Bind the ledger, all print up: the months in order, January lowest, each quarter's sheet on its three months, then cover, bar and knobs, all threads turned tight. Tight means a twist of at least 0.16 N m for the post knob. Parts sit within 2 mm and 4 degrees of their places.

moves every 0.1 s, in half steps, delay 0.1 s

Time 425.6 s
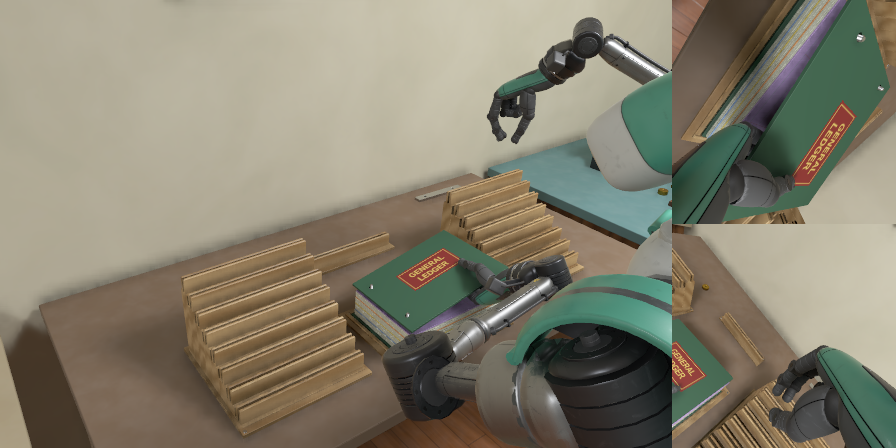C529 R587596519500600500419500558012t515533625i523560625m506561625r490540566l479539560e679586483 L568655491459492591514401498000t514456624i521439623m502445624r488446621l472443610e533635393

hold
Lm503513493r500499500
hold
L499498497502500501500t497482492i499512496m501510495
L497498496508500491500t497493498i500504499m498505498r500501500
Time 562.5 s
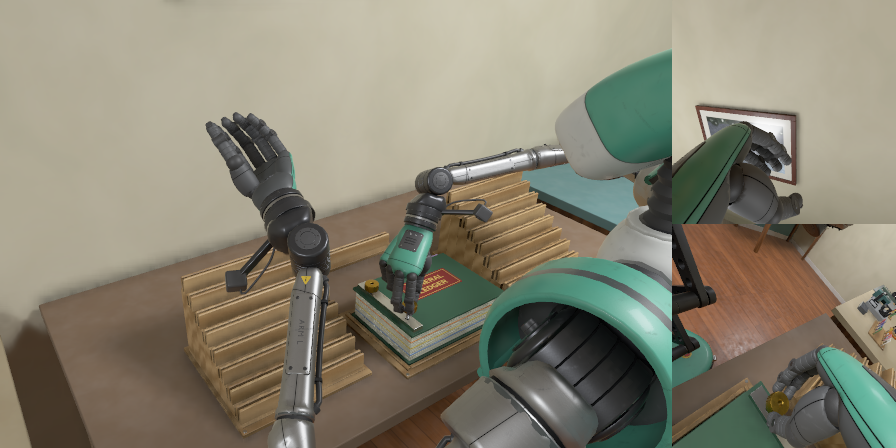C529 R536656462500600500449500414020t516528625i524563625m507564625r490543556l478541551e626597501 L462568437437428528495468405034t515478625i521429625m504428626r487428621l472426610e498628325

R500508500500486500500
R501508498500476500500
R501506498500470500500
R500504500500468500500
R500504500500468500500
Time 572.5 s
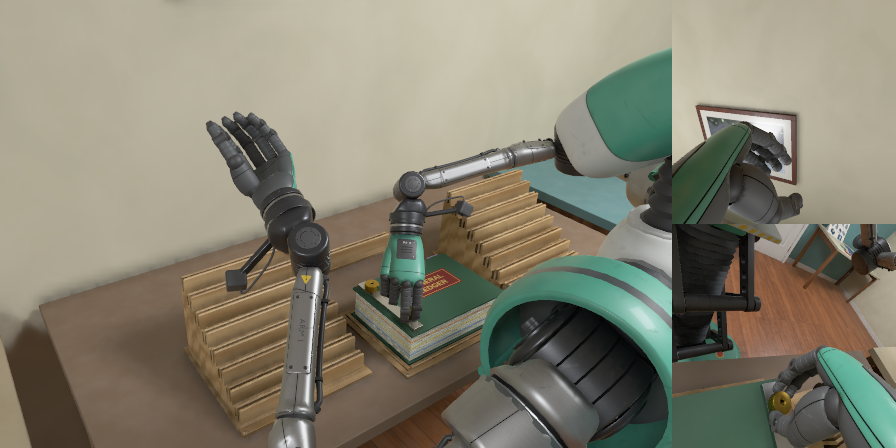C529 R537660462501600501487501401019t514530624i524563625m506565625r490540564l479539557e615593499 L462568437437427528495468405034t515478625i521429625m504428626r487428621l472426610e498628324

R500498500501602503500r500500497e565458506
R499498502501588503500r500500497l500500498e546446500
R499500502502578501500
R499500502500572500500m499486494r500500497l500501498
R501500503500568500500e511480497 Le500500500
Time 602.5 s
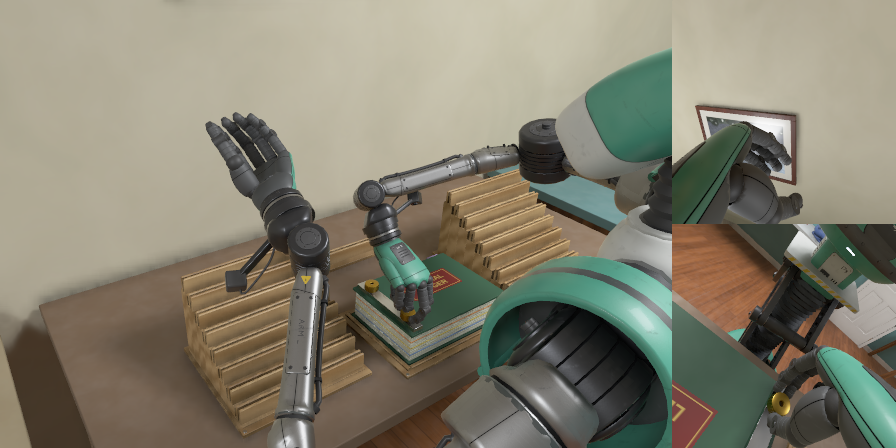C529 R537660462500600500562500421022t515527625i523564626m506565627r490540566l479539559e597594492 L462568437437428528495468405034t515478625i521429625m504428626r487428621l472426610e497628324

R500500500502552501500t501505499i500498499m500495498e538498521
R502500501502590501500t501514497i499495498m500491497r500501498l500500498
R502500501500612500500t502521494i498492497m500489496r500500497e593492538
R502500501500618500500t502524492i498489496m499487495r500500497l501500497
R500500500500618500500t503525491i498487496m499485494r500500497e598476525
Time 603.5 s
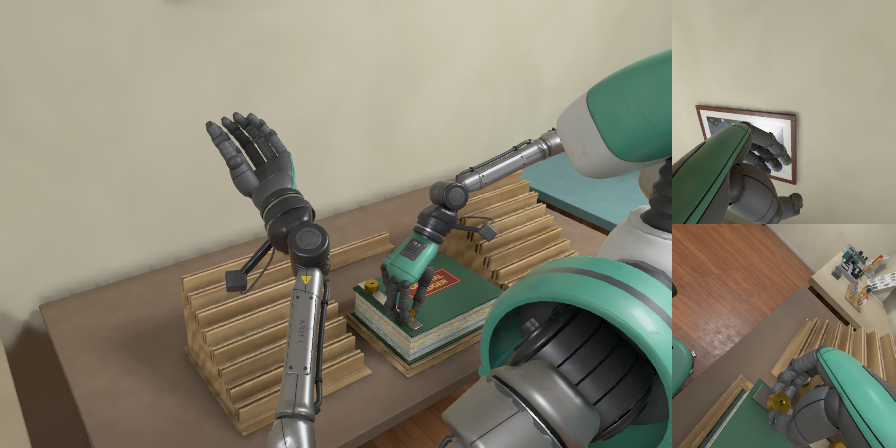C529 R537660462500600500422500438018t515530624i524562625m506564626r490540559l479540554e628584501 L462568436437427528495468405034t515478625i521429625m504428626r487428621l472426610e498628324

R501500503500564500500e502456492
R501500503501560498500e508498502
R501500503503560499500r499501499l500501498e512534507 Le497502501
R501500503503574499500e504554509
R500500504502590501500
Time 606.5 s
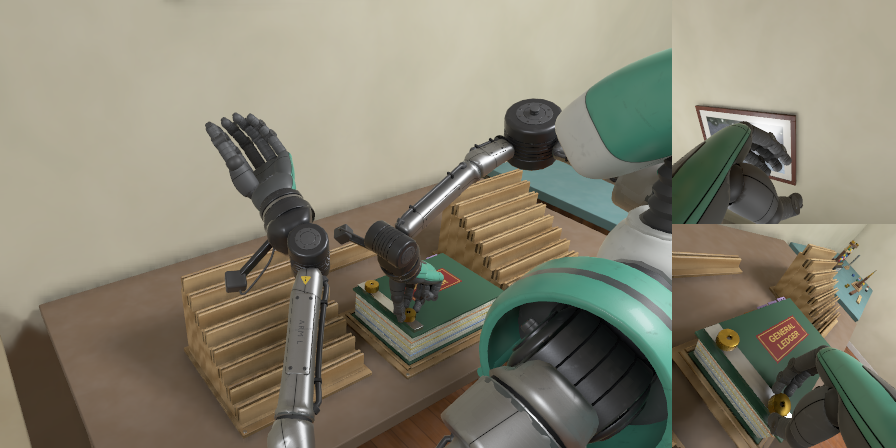C529 R536660462500600500559500581023t514527624i525562624m506569627r490543556l478542551e586583483 L462568437437428528495468405034t515478625i521429625m504428626r487428621l472426610e498628324

R503500499498410499500t501496500i499509501m500502499r500499504l500499504
R502500501500408500500t502499500i499503500r500497504l501498504
R502500501499406502500m500499499r500498504l500499504e553468527
R502500501499408502500i500499500l501499504
R503498499500408500500
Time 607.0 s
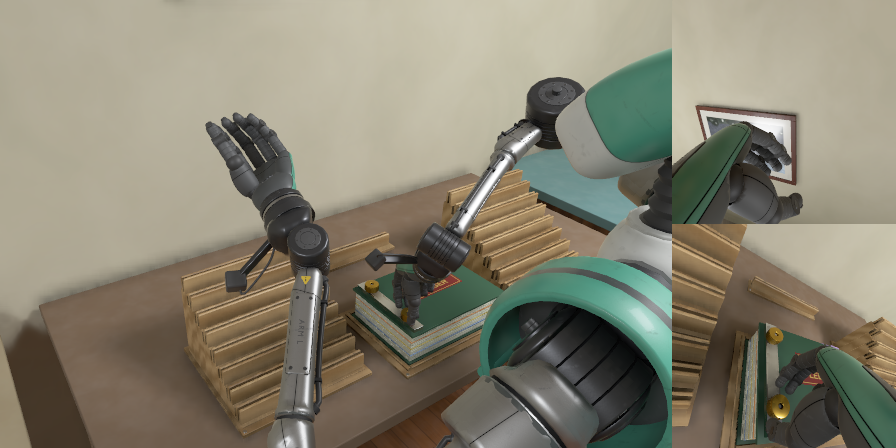C529 R536660462500600500485500599036t514521624i524572625m506572625r490539562l479539556e596576489 L462568437437428528495468405034t515478625i521429625m504428626r487428621l472426610e498628324

R503498499500414500500r500500502e570480527
R502498501499444502500
Rr500501501
Rr500501501
R498500499
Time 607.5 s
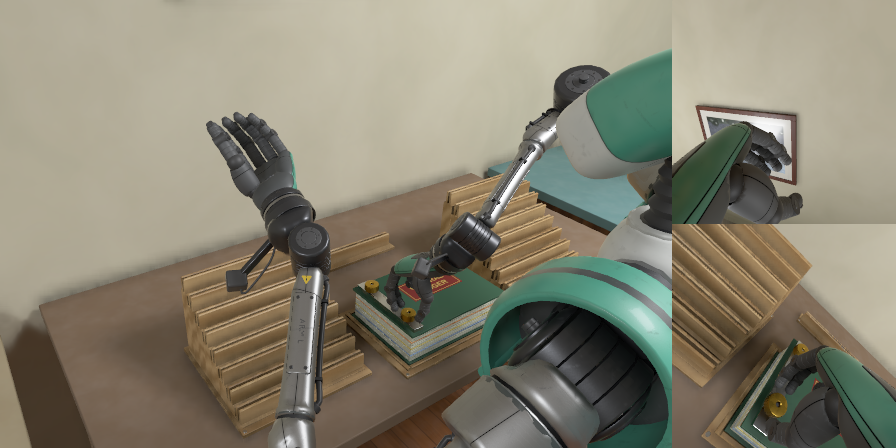C529 R536660462500600500433500575035t514521624i524572625m506572625r490539565l479539559e609572494 L462568437437427528495468405034t515478625i521429625m504428626r487428621l472426610e497628324

hold
R500500500500500500500
R501500498t501504500i500495500m500496500
R500502496
R499502493t500504500i500495500m500496500
R498502495500502500500t500503500i500495500m500496500
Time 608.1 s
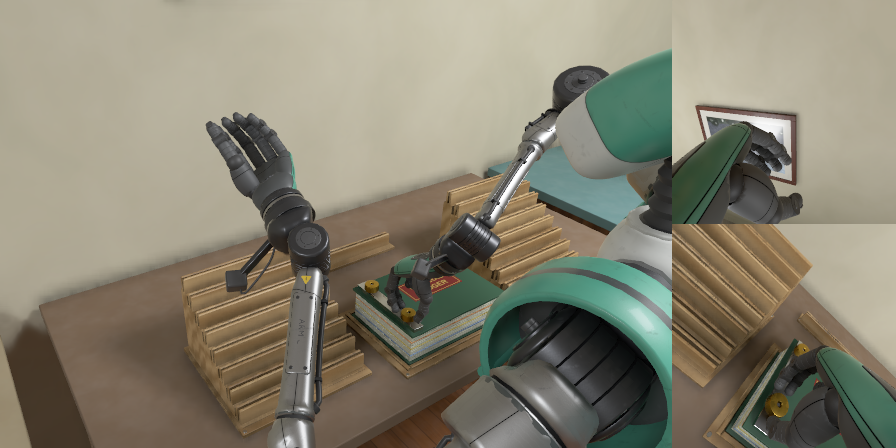C529 R536660462500600500434500575031t515523624i524569625m506570625r490540566l479539559e608572494 L462568437437428528495468405034t515478625i521429625m504428626r487428621l472426610e497628324

Rt500503500i500495500m500496500
R500500500500502500500t500503500i500495500m500496500
R502498501500508500500t500499500i500495500m500501500
R502500501500516500500t500505499i499497499m500498499
R500500500500532500500t502517495i498492497m500492497r500500498l500501498
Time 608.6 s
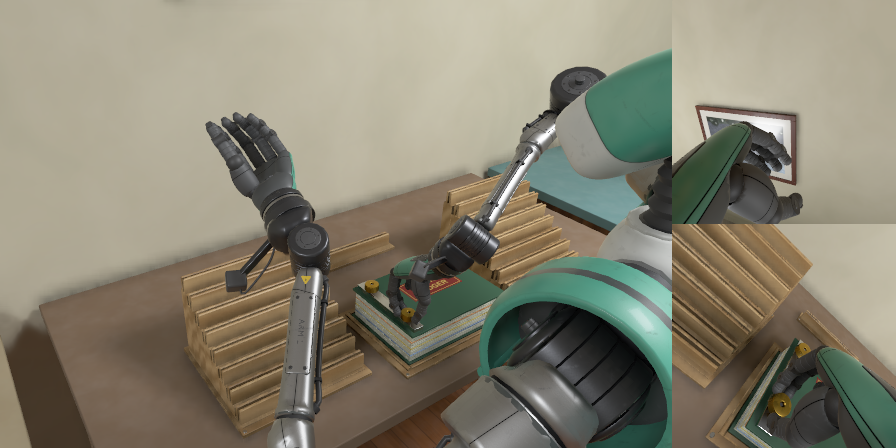C529 R536660461500600500435500576022t515526624i524562626m506565625r490540566l479539559e607572494 L462568437437428528495468405034t515478625i521429625m504428626r487428621l472426610e497628324

R500500500500550500500t502524493i498490496m500489496r500500497e457510483
R500498500500564500500t503521493r500500497l501500497
R501496503501568498500t505523492i498489496m499488495r500500497l501500498e453512478
R501496503501568498500t507525491i498488496m499486494r500500497l501500498
R503496504501568498500t510528489i497488495m499484493r500500497l500500498
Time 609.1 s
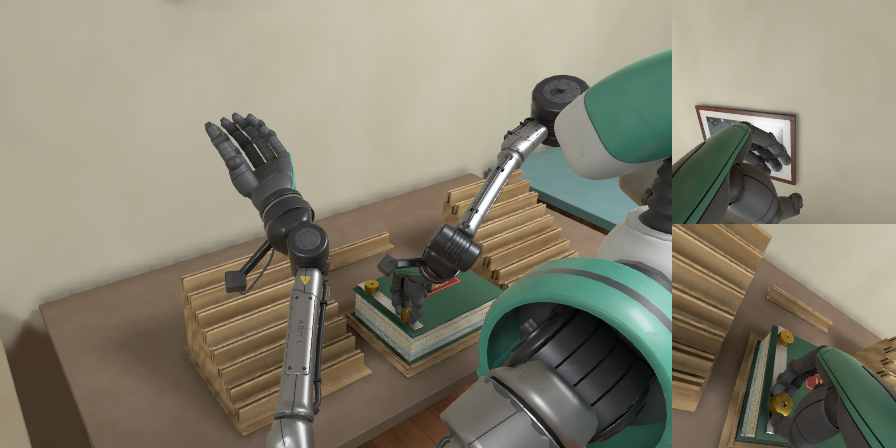C529 R536661461499600500469500595018t511529623i524560625m506565625r490540563l479539557e597575490 L462568437437428528495468405034t515478625i521429625m504428626r487428621l472426610e497628324

R503496502500570500500t514530489m499483493r500500497l500500498e465520481
R505494503500570500500t517530489l500500498
R508496502501556498500i498492497m499481492r500501497l500501498
R512496500501530498500t508529488i498491497m499477490l500501498
Rt496519491i498490496m500481492
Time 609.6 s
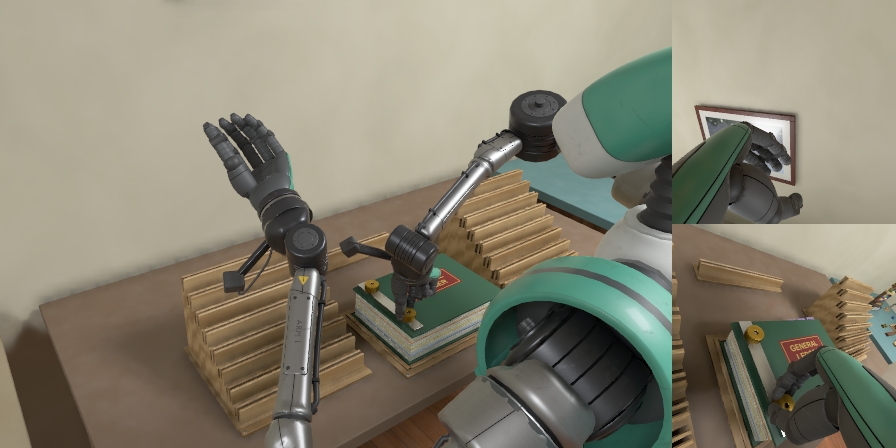C529 R534660462499600500531500595003t523542621i522553623m506565625r490540559l479540553e588581485 L461568437437428528495468405034t515478625i521429625m504428626r487428621l472426610e498628324

Ri498488496r499501499l500501499
Ri498487495m500484493
Rt496511495i499489496m498486494
Rt493497501i500500499m499495497r500500502l501499502
Rt491481505i501512501m499506499r500499506l501498506
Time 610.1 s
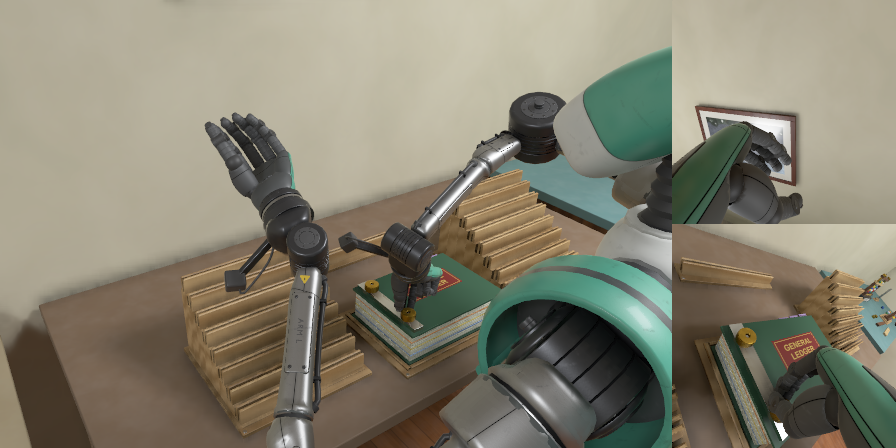C529 R535660463499600501535499594000t525547619i522555624m507562625r490542557l478541551e588581485 L462568437437428528495468405034t515478625i521429625m504428626r487428621l472426610e498628324

R508500490498496499500t490475505i501512501m500510500l501498507
R506502490498494499500t488471505i501513501m500510500l500499505
R505504491498494499500t486470505r500500502l500500503
R501502498498486499500t491485501m500501500r500500502
R500500500500474500500t499500500r500500502
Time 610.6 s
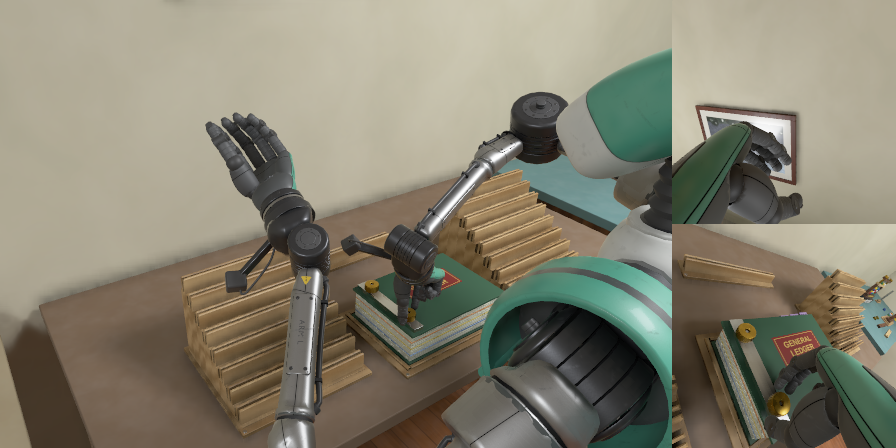C529 R536660462500600500534500594033t517523624i524569625m507572625r490540563l479539558e589581485 L462568437437428528495468405034t515478625i521429625m504428626r487428621l472426610e498628324

R502502501500448500500t502506500r500500502e523478513
R502500501500414500500t503507500
R501500498500388500500e566464534
R502500497497380501500
R503500499497378501500e598470538
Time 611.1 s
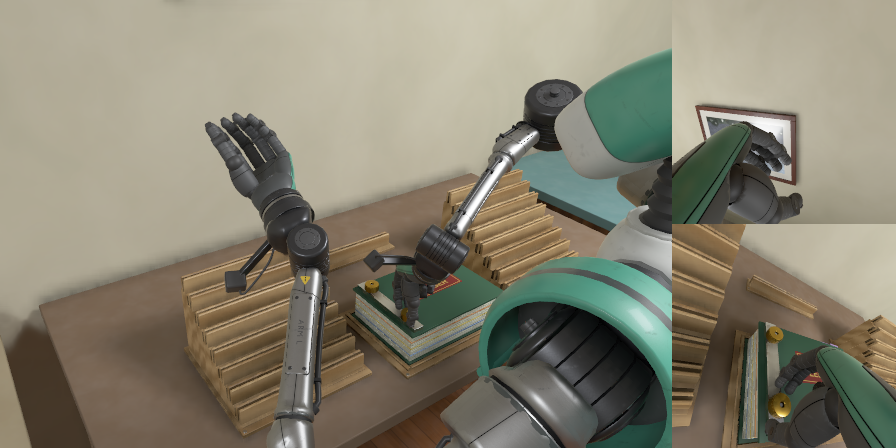C529 R536660462500600500476500597036t515521625i524572625m507572625r490540566l479539560e597576490 L462568437437428528495468405034t515478625i521429625m504428626r487428621l472426610e497628324

R502498501499378502500
R503498499499378502500e604484528
R504500500498380499500
R503498502497398501500e555470501
R501498503498432503500
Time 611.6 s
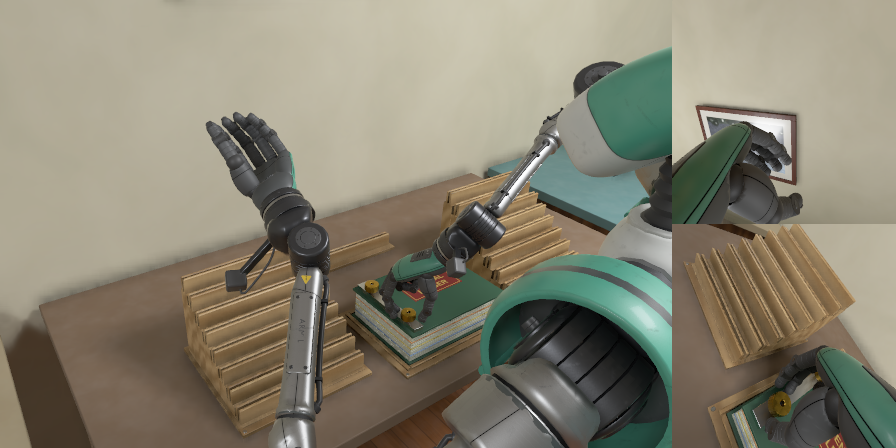C529 R537661461502600501403501525035t515521625i524572625m506572625r490540566l479539560e620570497 L462568437437427528495468405034t515478625i521429625m504428626r487428621l472426610e498627324

R499496502498458503500
R499498502497468501500e489464483
R501498503498470499500
R502498501500470500500e474454472
R499498502500470500500e485478485
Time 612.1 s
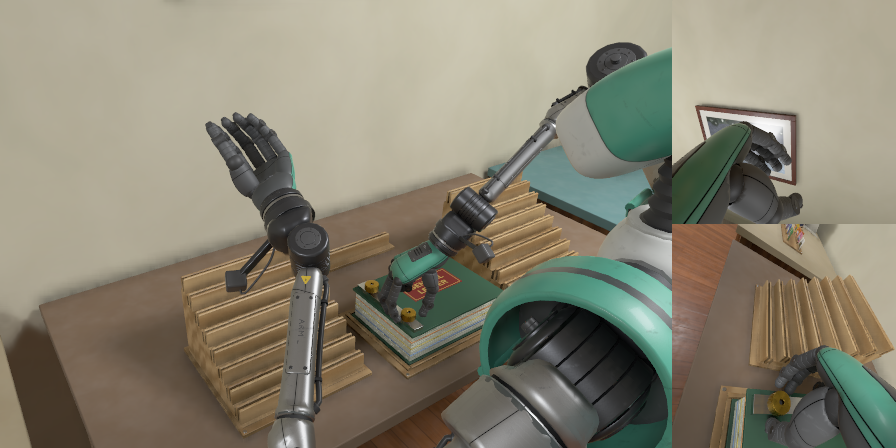C529 R537660461500600500402500481035t515521625i524572625m506572625r490540566l479539560e621561493 L462568437437428528495468405034t515478625i521429625m504428626r487428621l472426610e498628324

R499500502500470500500
R499500502500478500500
hold
hold
hold
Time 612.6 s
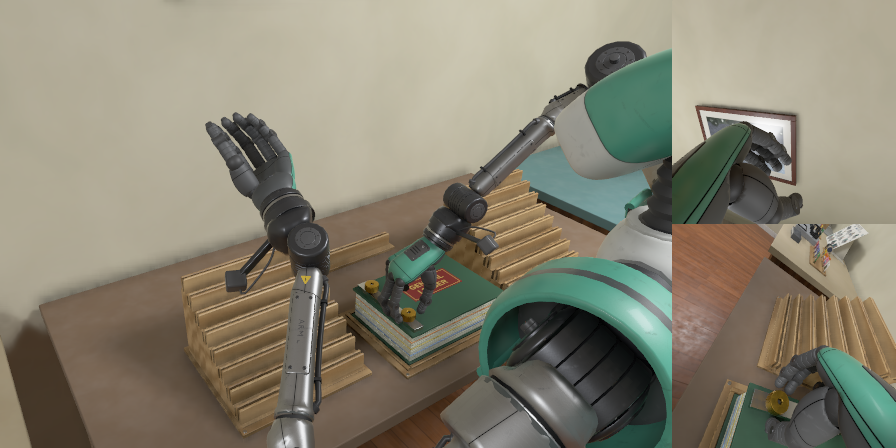C529 R536660462500600500408500462035t515521625i524572625m506572625r490540566l479539560e621562494 L462568437437428528495468405034t515478625i521429625m504428626r487428621l472426610e497628324

hold
R501500498
Rt500504500i500496500m500497500
R501498498t500505500i500495500m500495500
R500498496t500505500i500495500e503506504
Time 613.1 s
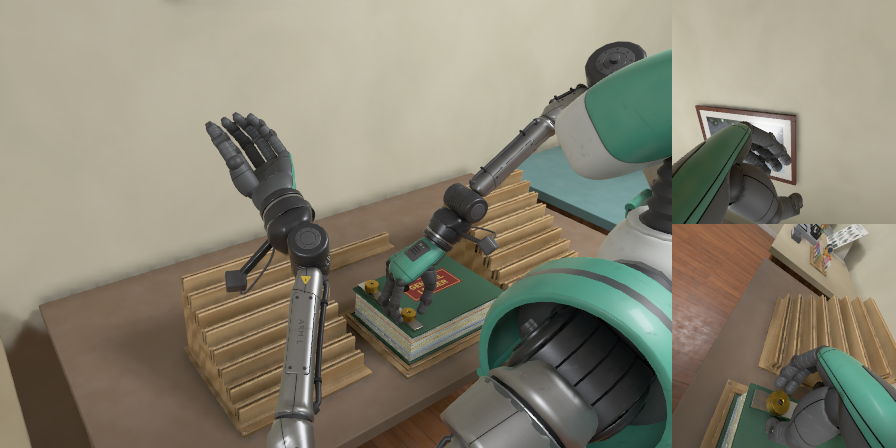C529 R537660462500600500408500462034t515522625i524571625m506571625r490540566l479539560e621562494 L462568437437428528495468405034t515478625i521429625m504428626r487428621l472426610e497628324

Rt500505500i500495500m500495500e506508506
R501500498500502500500t500505500i500495500m500495500e506510506
Rt500500499i500495500m500495500e506510506
R500500500500504500500t500499500i500495500m500501500e507504504
R500500500500512500500t501510498i499496499m500496498e503502502
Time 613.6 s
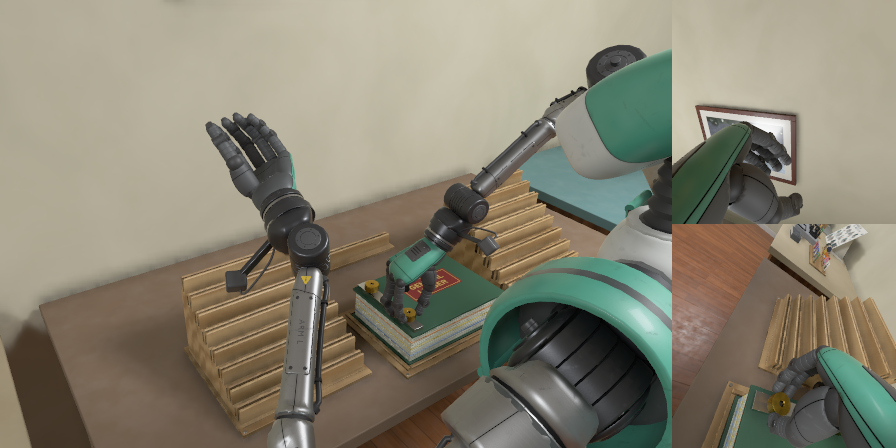C529 R537660461500600500407500463022t515527625i524563626m507565626r490540566l479539560e622564495 L462568437437428528495468405034t515478625i521429625m504428626r487428621l472426610e497628324

R503500499500524500500t502524493i498492497m499491496r500500497l500500498e509508505
R501500498500538500500t504530489i497488495m499486494l501500497e518538517
R498500499500548500500t504523492i498490496m499488495r500500497e527562526
R496500503500554500500t505525491i498490496m500487494r500500497l501501497e522574526
R498500503502556501500t507528490i498489496m499485494
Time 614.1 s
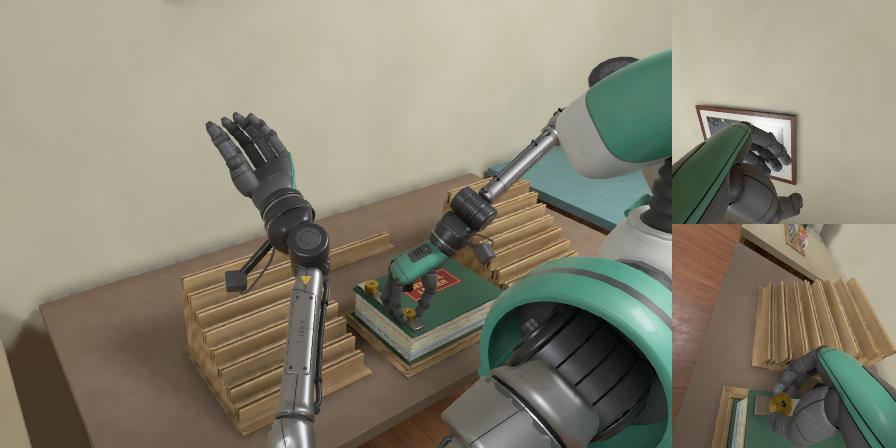C529 R537660460501600500401501486018t512530624i523561625m506565625r490540563l479539557e626570498 L462568437437428528495468405034t515478625i521429625m504428626r487428621l472426610e498628324

R497498505502556501500t510531488i498488496m499483493r500500497l500500498
R497498505502556501500t512531487m498482492r500501497l500500498
R497498505502556501500t514531487l500500498
R497498505502550501500t516530487m499481492r500501497l500501498
R499498506500532500500
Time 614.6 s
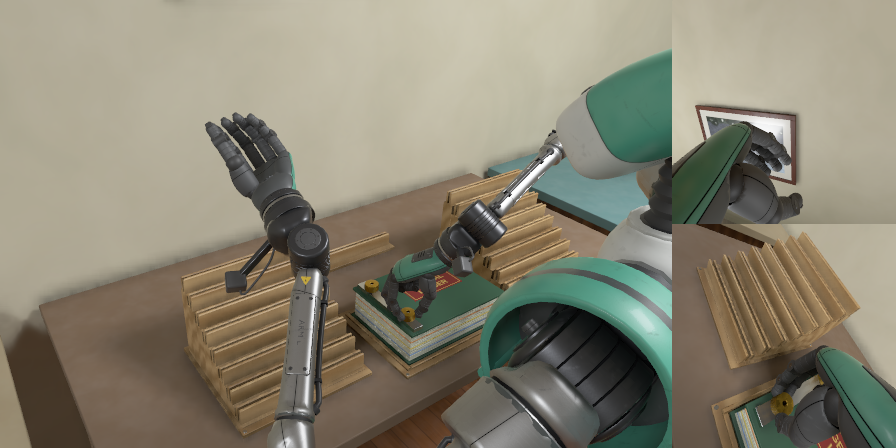C529 R536660460500600500404500529016t506531623i524558624m506566625r490541559l479540554e623580500 L462568436437428528495468405034t515478625i521429625m504428626r487428621l472426610e498628324

Rt520530487i497492496m499480491r500501498l500501498
hold
Rt507529488i498491497m497476490r500501499l500501499
Rt497508497i499495498m498486494
Rt495491504i500497499m500501500
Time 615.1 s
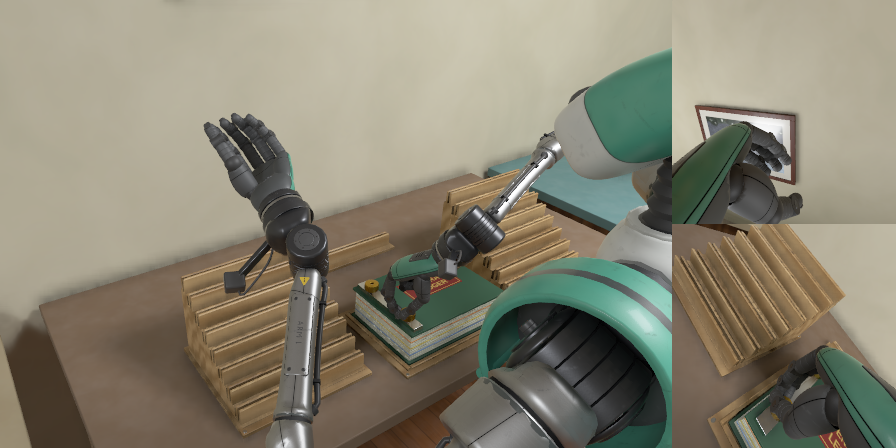C529 R535660461499600500411499546000t526549617i523557624m507562625r490542556l478541551e620581500 L461568436437428528495468405034t515478625i521429625m504428626r487428621l472426610e497628324

Rt494487505i500499500m501506501r500499501l500499501
Rt494486505i501500500m501506501
Rt494486504i500501499m501505500
Rt494487503i500502499m500504500
Rt492480504i500509500m500507500r500500502l501500502
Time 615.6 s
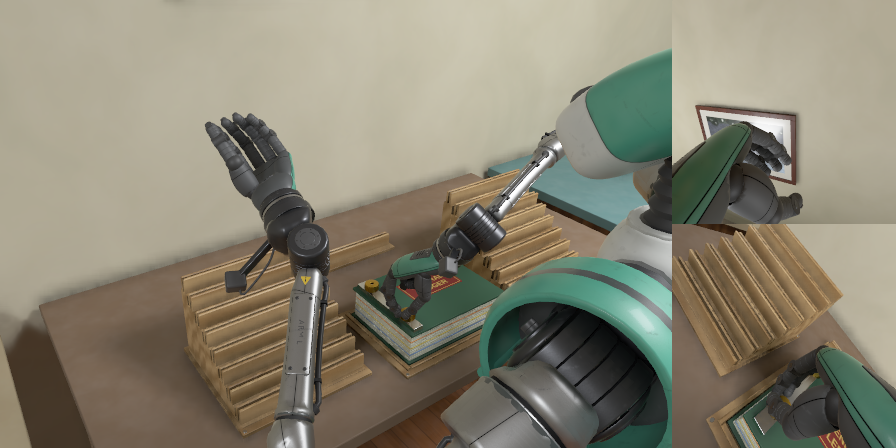C529 R535659461499600500412499547004t527544619i524559624m508568625r490541557l478541552e620581500 L462568436437428528495468405034t515478625i521429625m504428626r487428621l472426610e498628324

Rt488470505i501518501m499511500r500499504
Rt486469503i500516502m499508500l501499505
Rt492483501i500509501m499503500r500499506l500499503
Rt499499500l500500503
Rt502506500r499501503l500500502
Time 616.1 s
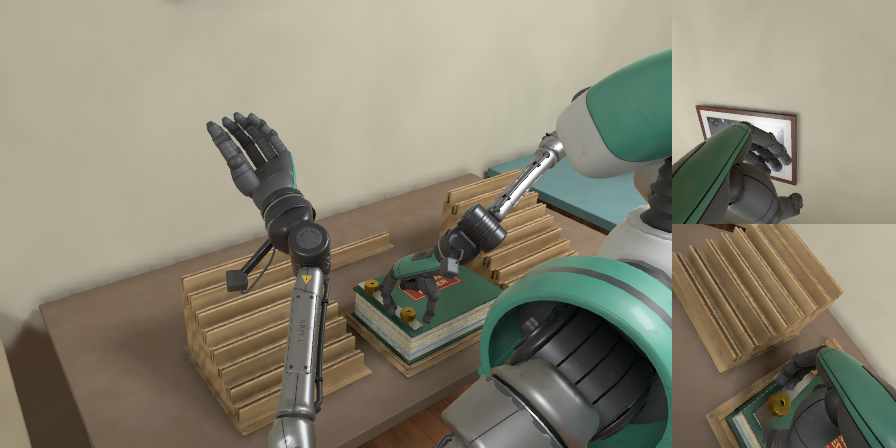C529 R536660461499600500412500547053t513510624i524576625m507578625r491540562l479540556e621581500 L462568437437428528495468405034t515478625i521429625m504428626r487428621l472426610e498628324

Rt502506500r500500502
Rl500500502
Ri500501500r500500501l500500501
hold
R501496498l501499501
R501492498
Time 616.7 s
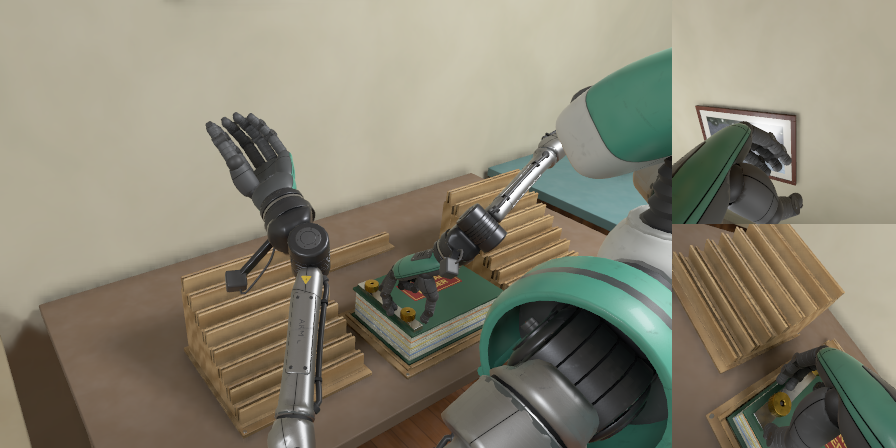C529 R536660461500600500411500546047t515516624i524577625m507578625r490540566l478540559e621581500 L462568437437428528495468405034t515478625i521429625m504428626r487428621l472426610e498628324

R500486500e503488499
R500478500e504480497
R502466501
R507450508
R518444521
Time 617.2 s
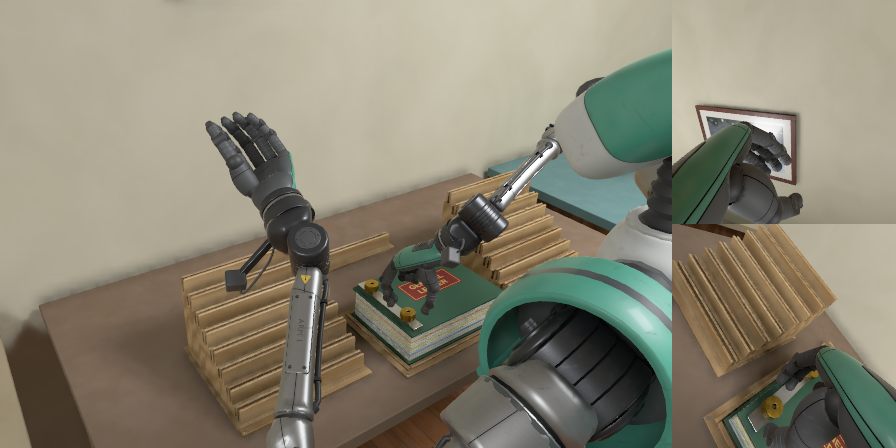C529 R536654461500600500411500546047t515516624i524577625m507578625r490540566l479539560e622578499 L462568437437428528495468405034t515478625i521429625m504428626r487428621l472426610e497628324

R533448543
R549456564
R560466574e613502494
R562470578e612514487
R560472577e606526481
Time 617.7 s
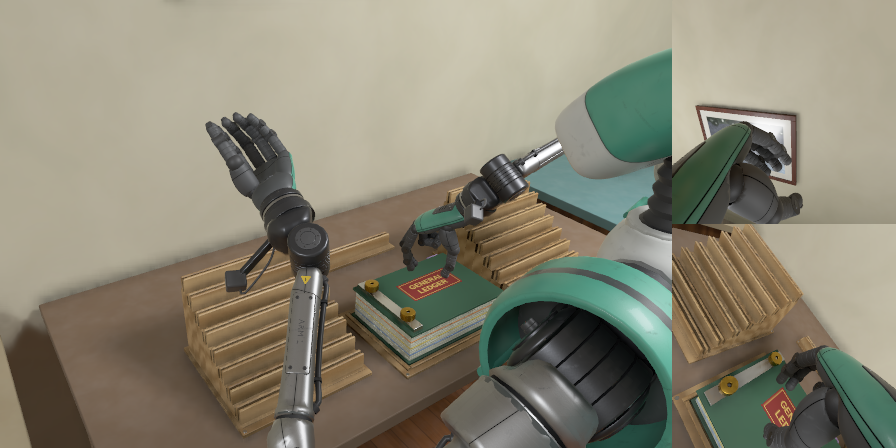C529 R547643475499600500411499546047t515516624i524577625m507578625r490540566l479539560e643575499 L462568437437428528495468405034t515478625i521429625m504428626r487428621l472426610e497628324

R560474577
R559474576501500498500
R557476570
R546480557
R532486541
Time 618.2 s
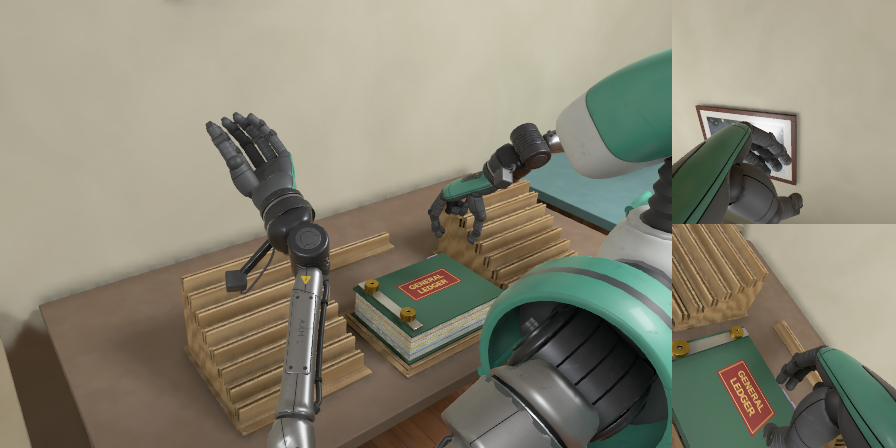C529 R563636494499600500411499546047t515516624i524577625m507578625r490540566l479539560e668584493 L462568437437428528495468405034t515478625i521429625m504428626r487428621l472426610e498628324

R516492520
hold
hold
hold
hold
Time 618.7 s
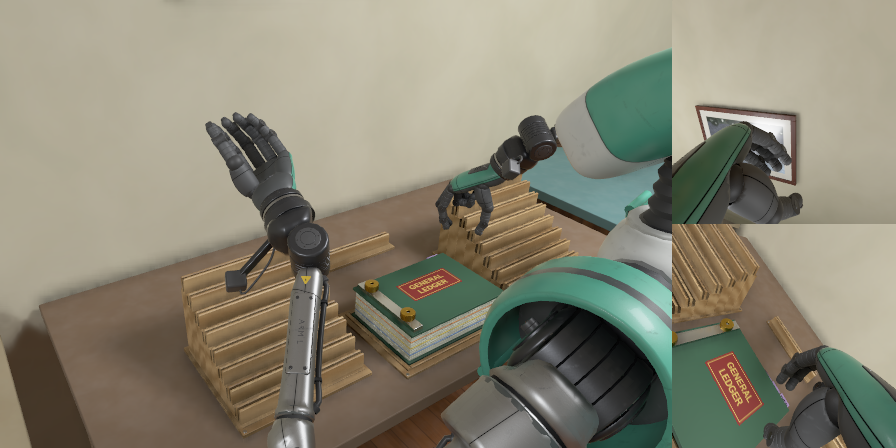C529 R566635498500600500411500546047t515516624i524577625m507578625r490540566l479539560e673587490 L462568437437428528495468405034t515478625i521429625m504428626r487428621l472426610e498628324

hold
hold
hold
hold
hold
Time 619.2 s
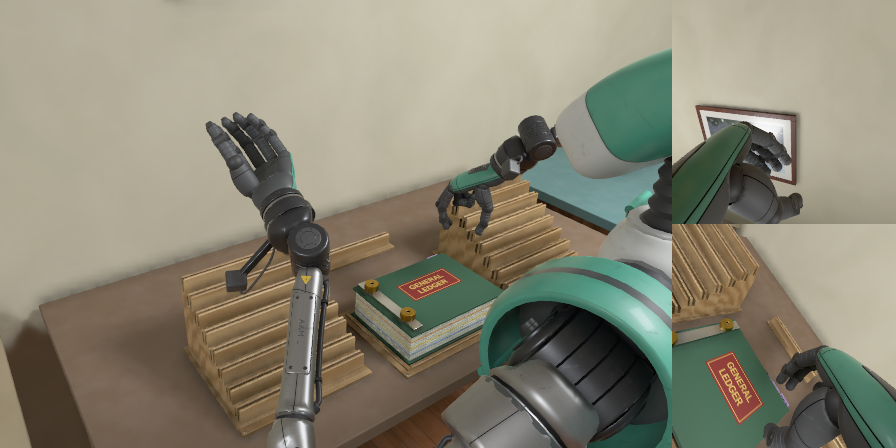C529 R566635498500600500411500546047t515516624i524577625m507578625r490540566l479539560e672587491 L462568437437428528495468405034t515478625i521429625m504428626r487428621l472426610e498628324

hold
hold
hold
hold
hold
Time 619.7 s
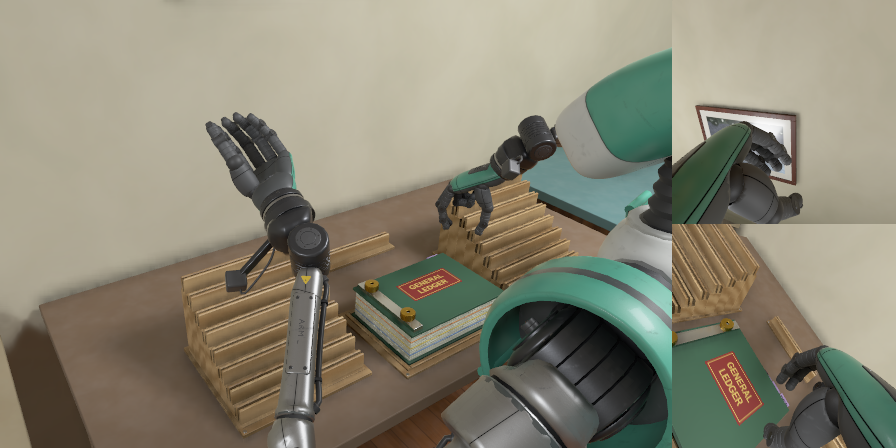C529 R566635498500600500411500546047t515516624i524577625m507578625r490540566l479539560e672587491 L462568437437428528495468405034t515478625i521429625m504428626r487428621l472426610e498628324

done
